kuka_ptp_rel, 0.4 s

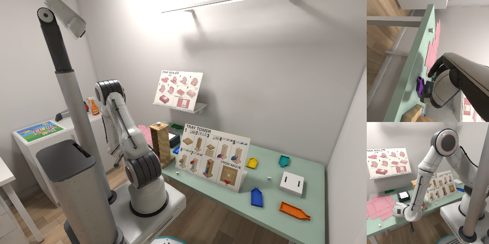R joints -80 36 126 -128 64 76, 365 450 836, 76 -31 -57, 38 93 0, 15, tips 24 41 154, 25 92 157, 9 62 104, -14 56 91, -30 56 83. Torso joints 527. Base. Camera -230 -496 1561, 66 62 -42, 66 -75 -5

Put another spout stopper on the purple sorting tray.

PTP_REL {A1 0.64, A2 -3.77, A3 -7.17, A4 20.03, A5 -8.40, A6 -6.04}
GRIP(15.4)
SET_ring({ring_x -0.4, ring_y 1.2, ring_z 2.6})
SET_little({little_x -0.4, little_y -0.2, little_z 1.6})
